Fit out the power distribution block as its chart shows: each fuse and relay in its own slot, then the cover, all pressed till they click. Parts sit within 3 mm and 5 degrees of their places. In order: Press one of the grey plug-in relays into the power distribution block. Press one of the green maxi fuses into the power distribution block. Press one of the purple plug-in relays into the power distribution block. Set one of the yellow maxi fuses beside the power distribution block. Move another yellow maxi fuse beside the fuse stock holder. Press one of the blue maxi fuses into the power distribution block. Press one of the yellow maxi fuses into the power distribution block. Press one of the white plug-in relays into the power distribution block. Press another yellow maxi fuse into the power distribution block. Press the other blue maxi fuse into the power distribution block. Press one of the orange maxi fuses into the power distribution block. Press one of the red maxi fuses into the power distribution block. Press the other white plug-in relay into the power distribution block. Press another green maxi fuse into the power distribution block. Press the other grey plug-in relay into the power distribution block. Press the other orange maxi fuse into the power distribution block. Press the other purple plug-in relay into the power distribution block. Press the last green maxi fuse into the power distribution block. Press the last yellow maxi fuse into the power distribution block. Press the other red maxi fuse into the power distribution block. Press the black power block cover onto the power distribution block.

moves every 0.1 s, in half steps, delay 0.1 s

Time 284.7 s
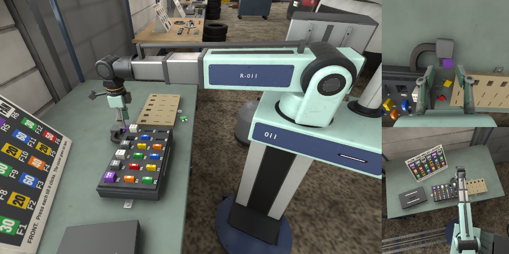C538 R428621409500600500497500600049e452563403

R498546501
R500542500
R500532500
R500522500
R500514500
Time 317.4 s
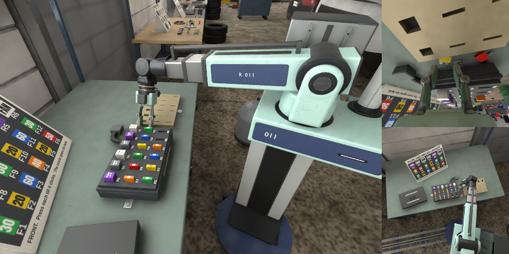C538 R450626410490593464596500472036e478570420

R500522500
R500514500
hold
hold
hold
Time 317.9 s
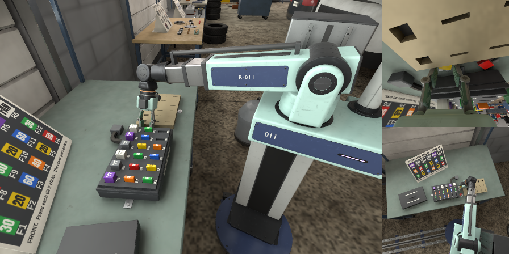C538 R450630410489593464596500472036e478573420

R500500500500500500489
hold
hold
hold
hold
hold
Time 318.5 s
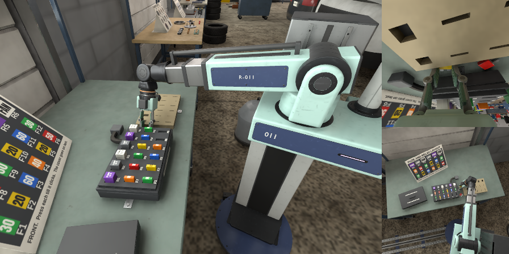C538 R450630410489593464596500472028e478573420

R500500500500500500496
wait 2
R498478501500502500500
R495454504500506500500
R481432514502520499500
R459428526503538497500
R431450544505564496500
R406480559504586499500
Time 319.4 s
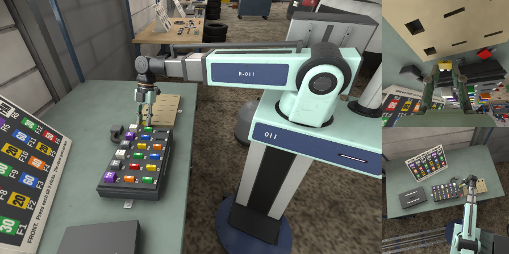C538 R446620413486593467591500459028e476563421

R400508565502594501500
R405528562499590502500
R421542551499574504500
R440550539497558505500
R461548525499538504500
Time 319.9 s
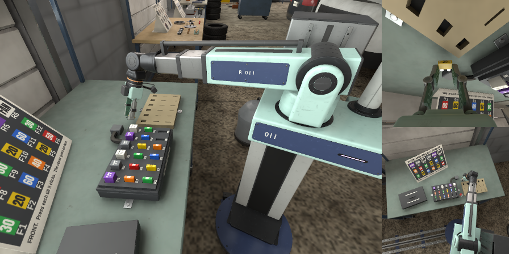C538 R428623424470593481554500416028e467567425

R479540514
R491528507501510502500
R497518503
R498510501
hold
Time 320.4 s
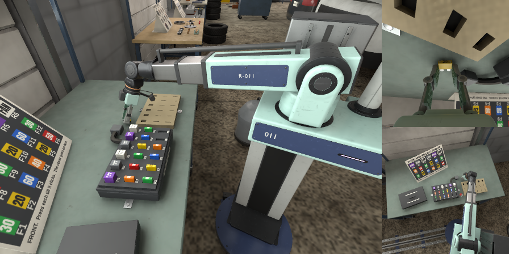C538 R424630427466593485542500409028e466573425

R500502500
hold
hold
R500500500500500500510
R500500500500500500508
hold
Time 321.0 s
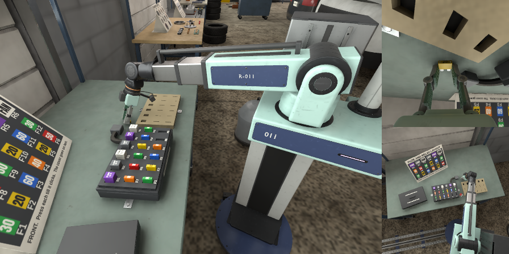C538 R424630427466593485542500409037e466573425

hold
R500490500500498500500
R500470500502494501500
R502456499509476504500
R502452499519448509500
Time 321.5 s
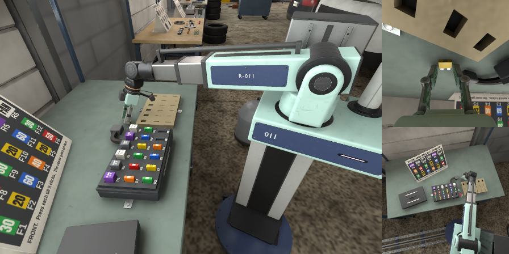C538 R424627427466593485544501410037e466570425

R504458501531420514500
R505468503539398520500
R507476502546386523503
R507484502548378522500
R507488502550376522500
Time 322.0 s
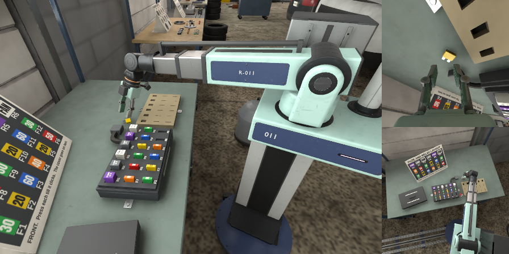C538 R425620427464592485585525454037e468565425

R507490502551376521500
R507492502552376523500
R507492502552376523500
R507494502554376522500
R507494502553376520500
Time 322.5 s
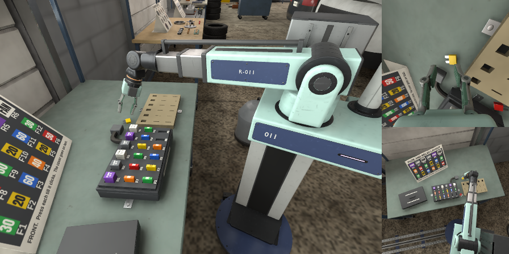C538 R426618428462592487581540544040e471563424

R507496502555376520500
R507496502555376520500
R507498502553382519500
R507500502550390517500
R505506503541410513500
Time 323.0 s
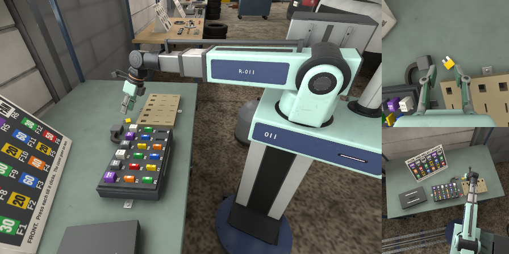C538 R428617428460591488511518598040e473563424

R504514501530436510500
R502518501518462505500
hold
hold
hold
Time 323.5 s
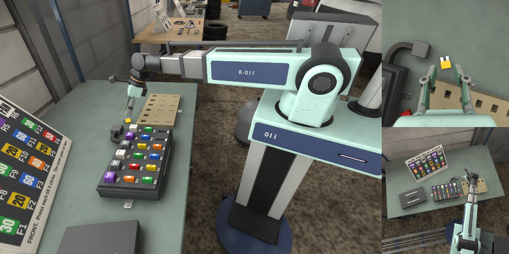C538 R428620428459591489474500597040e474565424

hold
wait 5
R501518502500484500500
R501534504500472500500
R502548506500474500500
R501548504500484500500
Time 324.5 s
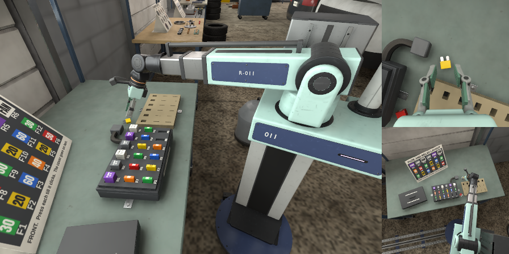C538 R429623429461591486465500594040e473569426

R502540499
R502532499
R500522500
R500514500
R500508500
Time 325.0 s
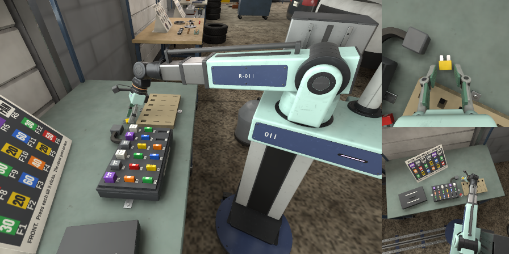C538 R429630429461591484461500592040e473574427

hold
R500504500500500500490
R500504500500500500490
R500504500500500500490
R500504500500500500490
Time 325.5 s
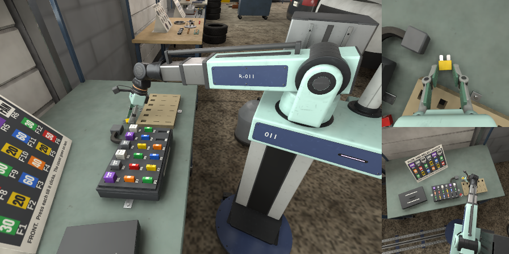C538 R429630429461591484461500592030e473574427

hold
hold
hold
R498506501500500500505
hold
hold
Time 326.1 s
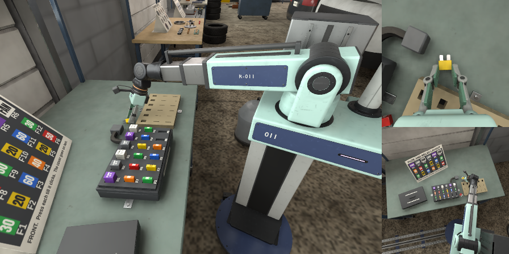C538 R429630429461590484461500592028e473574427

hold
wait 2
R501484498497504497500
R507462490490510494500
R524432473471530485500
R542412455452550476500
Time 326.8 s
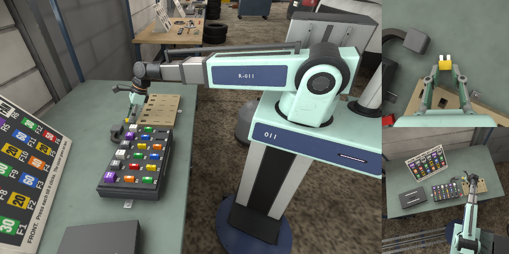C538 R429627428462591482464503593028e473570427

R556412439434570464500
R565420428423580455500
R571434420419584446500
R575442417418584438500
R576450415420580429500
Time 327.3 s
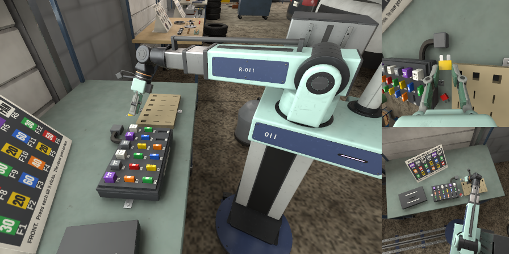C538 R441611415471586457519549585028e480560427

R578456414420576422500
R580460414423572416500
R579464412425568411500
R581470409428562404500
R579480412432554403500
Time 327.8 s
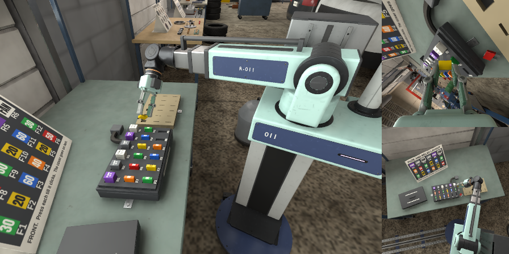C538 R457603398483567427582551528028e489563426

R569500421440542411500
R558524434452530424500
R538542456469518446500
R522548475483508469500
R510538491
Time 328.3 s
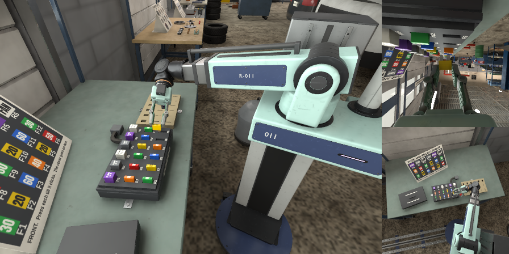C538 R469605384493544410600504494028e494576422

hold
hold
R500502500500500500500
hold
hold
hold
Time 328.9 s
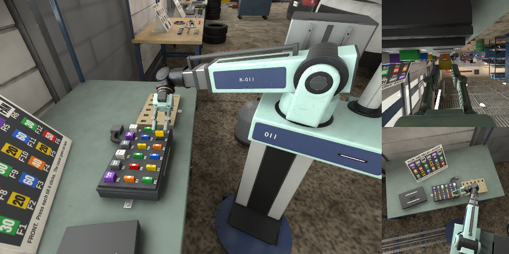C538 R470609383494542410600500493028e494578422

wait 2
R500506500500500500490
R498512501
R498518501
R500522500
R500526500
R500528500
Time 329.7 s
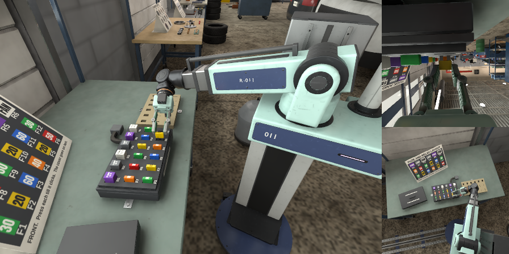C538 R470612383494542410600500493028e494581422

R500528500502500499500
R499532498504500499500
R499530498506500498500
R499526498508500498500
R499524498
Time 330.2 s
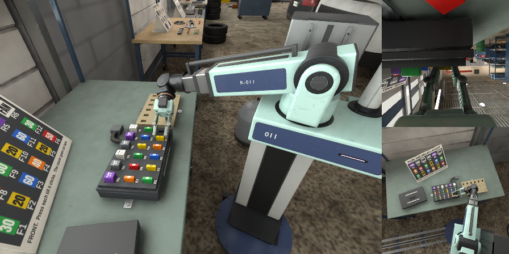C538 R470615383493541409600500493028e494584423

hold
R499522498508500498500
hold
hold
R499510498504500499500
R500500500502500499512
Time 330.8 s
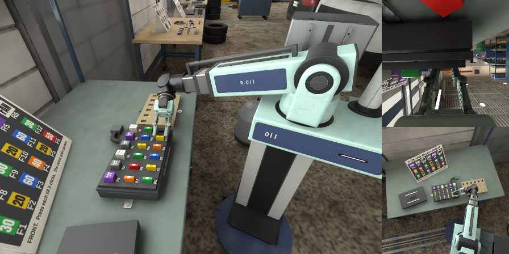C538 R470616383493542409600500493028e494584423

hold
hold
hold
R500494500
R498480501504496505500
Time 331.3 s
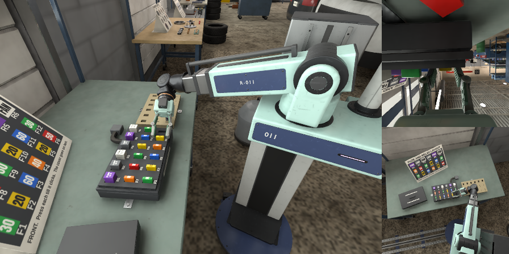C538 R470616383493542410600500493040e494584423

R499462504506492513500
R501452510516478535500
R503450518525460560500
R503458524535444580500
R504470528538430591505
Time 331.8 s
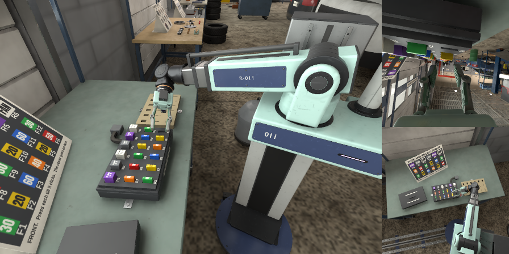C538 R470607386496552415595527512040e493572422

R504482530540422593500
R502490531540416593500
R502494531537410589500
R502496531536404585500
R504500530535398582500
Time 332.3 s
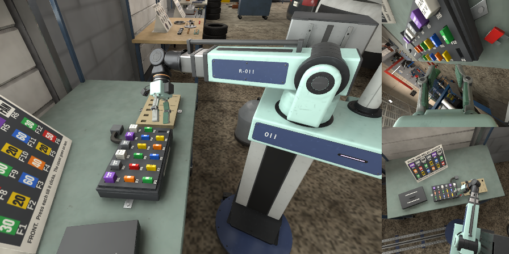C538 R470604392502573431539563567045e491561419

R504502530536396577500
R504504528534392571500
R504506528535390565500
R504508528533386559500
R504510528534382555500
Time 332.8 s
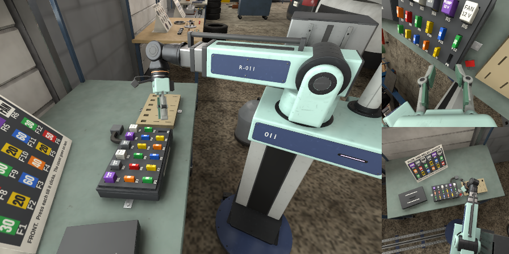C538 R471605398505589454452542577045e491554413

R504514528532380549500
R504518528533378545500
R504522528533376538500
R506530528534376532500
R505544526532384524500
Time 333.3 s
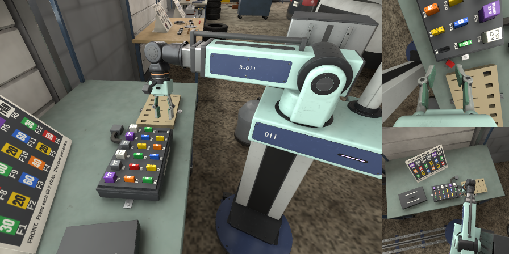C538 R472609403504598480401507515045e493553406

R504558522528398517500
R502562516520426511500
R501554510512456505500
R501536504
R501520502502492501500
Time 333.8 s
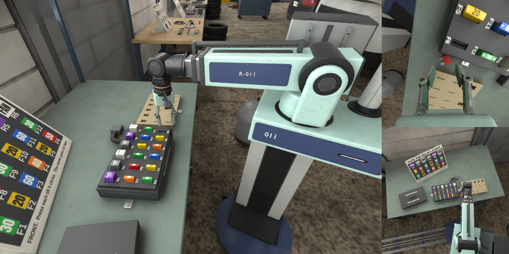C538 R472620407502600495406500467045e495560401

hold
R500502500
hold
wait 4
R500516500498500499500
R500532500498498499500
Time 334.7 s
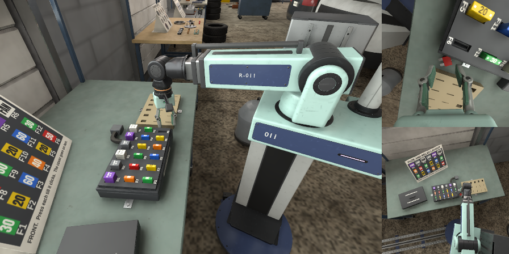C538 R472621407502600495406500466045e495561401

R500546500498498499500
R500548500
R500540500
R500532500
R500522500
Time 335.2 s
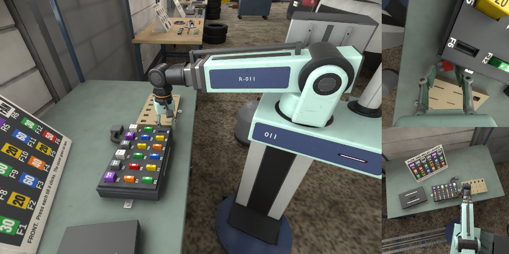C538 R472629407502600494406500465045e494568402

R500514500
hold
hold
R500502500500500500490
R500502500500500500490
R500502500500500500490
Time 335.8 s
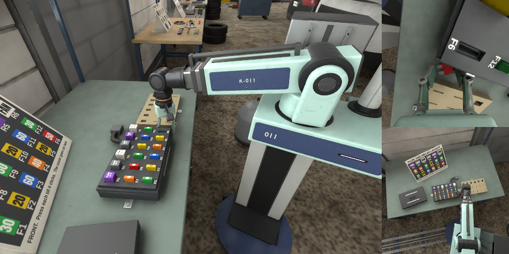C538 R472631407502600494406500465045e494569402

hold
R500504500500500500496
hold
R500504500500500500494
hold
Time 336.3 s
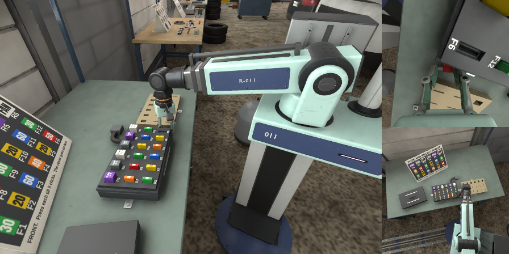C538 R473631407502600494406500465035e494569402

hold
hold
R498484501
R492462502500504500500
R475432509500520500500
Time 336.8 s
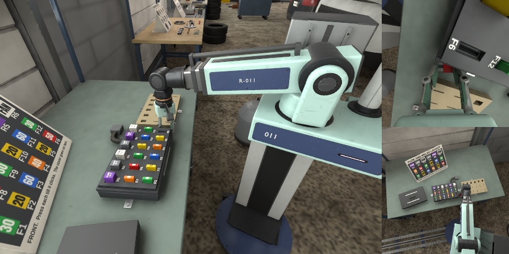C538 R472630407502600494406500465034e494568402

R455414519500540500500
R422424534502566499500
R395444548502588499500
R376470555502604499500
R369488559500610500500
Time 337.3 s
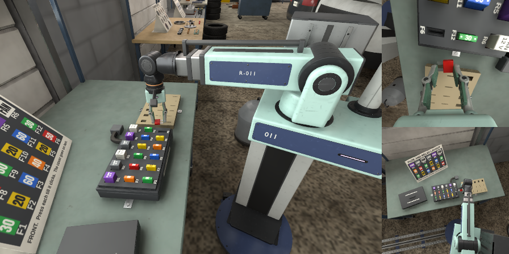C538 R460616412500600494400500503034e480557408

R370504557500610500500
R376518555499606502500
R389534549499594502500
R408546542499580502500
R431556529499560502500
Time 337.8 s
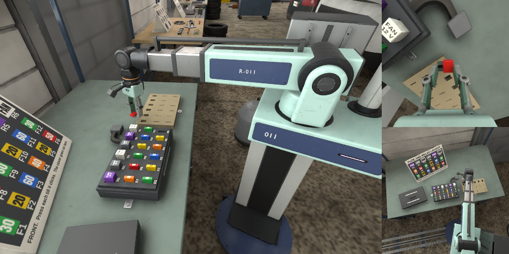C538 R435619423496600495427500568034e459561418

R455560519501540502500
R476554511501522502500
R489544505
R497528503500504500500
R498518501
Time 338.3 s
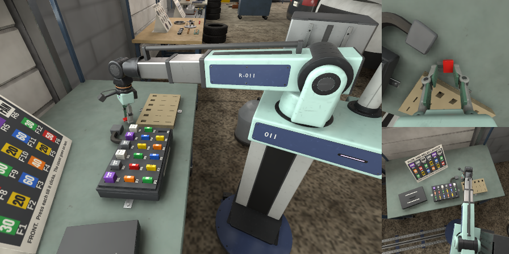C538 R427629427494600496445500583034e454570420

hold
R500504500
hold
hold
hold
R500500500500500500510
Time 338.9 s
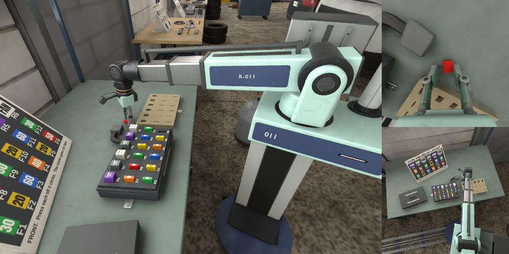C538 R427631427494600496445500584034e453571420

hold
hold
hold
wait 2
R500490500500498500500
R500470500500496500500
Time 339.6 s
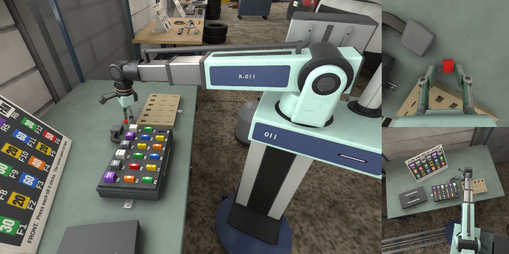C538 R427631427494600496445500584044e453570420

R498450501497478497500
R495434504493450491500
R493436504489418489500
R490446507482394488500
R490462507476380490496
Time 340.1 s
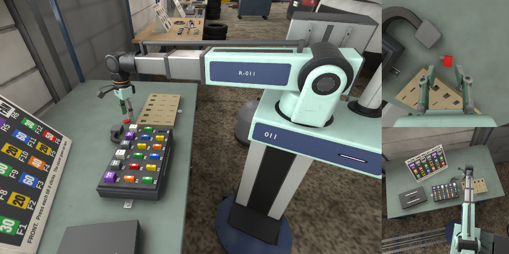C538 R426621427500600492423506563044e448561423

R488476508471372492500
R488486508465370495500
R488492510460370499500
R490498509459378501500
R490504507457388504500
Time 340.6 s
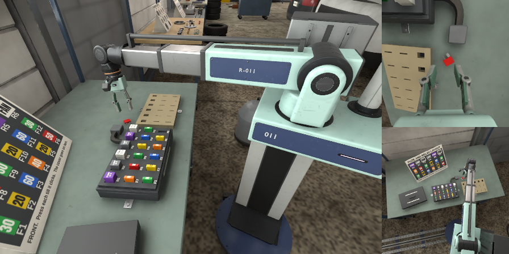C538 R424616429519596478403514478040e435560432

R491514505462408506500
R495522504471432506500
R497522503480458503500
R498516501
hold
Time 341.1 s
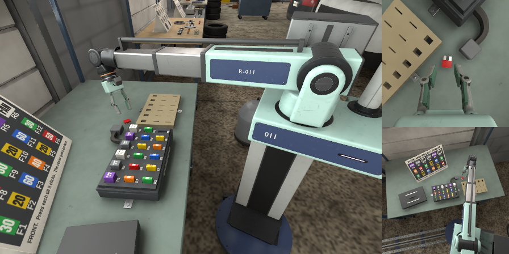C538 R423619430530591471428501430040e428566437

hold
hold
R500500500
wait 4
R500508500500514500500
R500516500500530500500
R501524502500540500500
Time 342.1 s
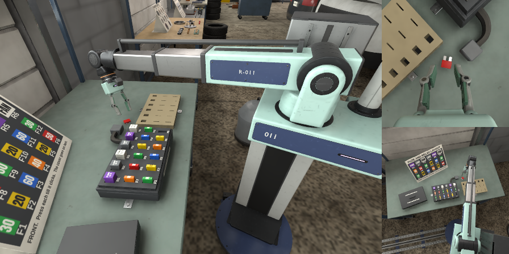C538 R422621430529591469427500432040e429567437

R501528502500538500500
R501534502500528500500
R500538500
R500538500
R500532500
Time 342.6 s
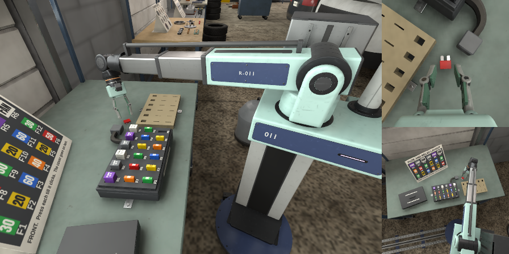C538 R422627430522591464415500448040e432573440

R500522500
R500514500
hold
hold
R500504500500500500485
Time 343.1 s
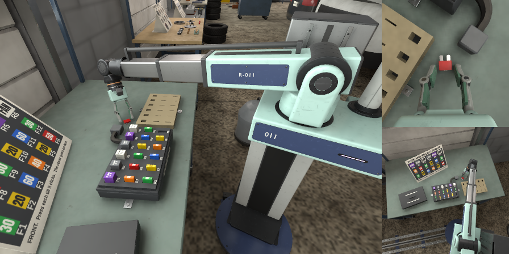C538 R423630430522591464414500448040e432575440

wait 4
R500504500500500500496
hold
hold
R503486497501508498500
R509466493500518494500
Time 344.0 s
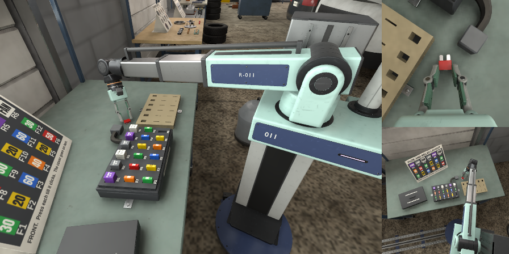C538 R422630430522591464414500448028e432575440

R522444483500544484500
R536434473500572471500
R549436466499596459500
R553442460499610451500
R557450459497614443500
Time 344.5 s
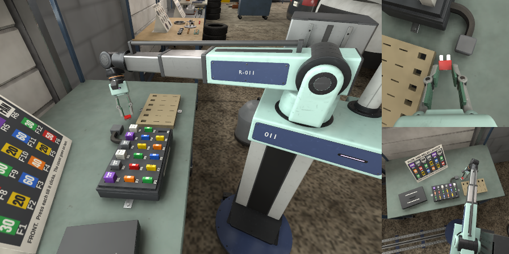C538 R428620425520587455402516488028e441567440

R559458457495616437500
R559466457494614433500
R559470457493612429500
R559472459491610424500
R560474456488608420500
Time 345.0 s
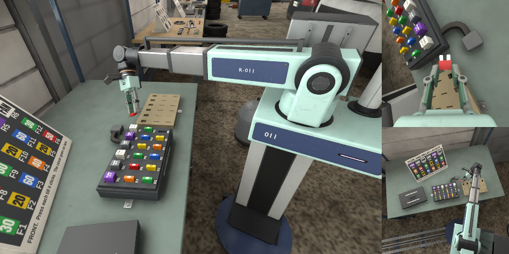C538 R440612417514578439438555556028e456565440

R560476456487604416500
R560478456484602413500
R560478456483598409500
R560480456481594408500
R560480456480590404500
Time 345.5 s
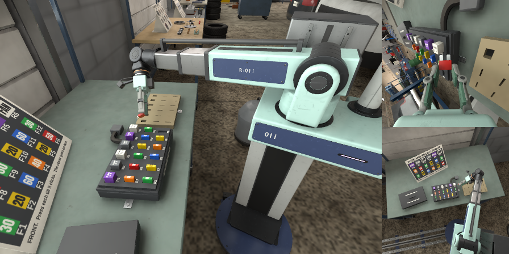C538 R452607408506565424525572564028e472567438

R560482456477588401500
R560484454476584397500
R560488454474578397500
R555500460473568402500
R548510464474558414500
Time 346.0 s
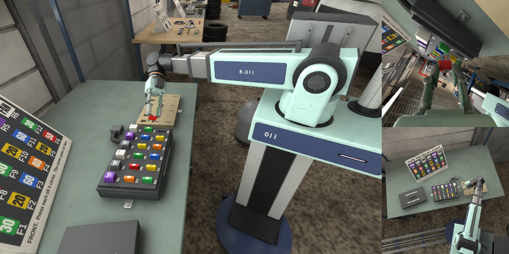C538 R465604399498550414592535518028e488572434

R534524474480540437500
R520534484489524460500
R510528493
hold
hold
